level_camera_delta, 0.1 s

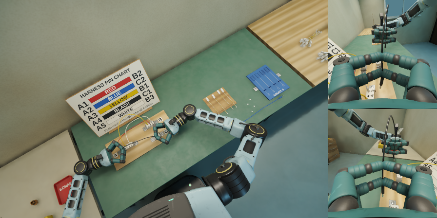R -152 895 222, -81 4 -59, -59 -10 80, 0, tips 19 -4 110, 19 7 110, -19 6 110, -19 -5 110. L -290 895 180, 91 4 42, 41 10 -91, 0, tips 19 5 109, 19 -6 110, -19 -6 110, -19 5 109. Base. Camera 1056, -11 92 39, 99 12 0

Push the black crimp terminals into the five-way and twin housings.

R499516515483511505500t500508494i500488491m500489491r500510492 L494516514496490483501t500492493i500513489m500513489r500488490
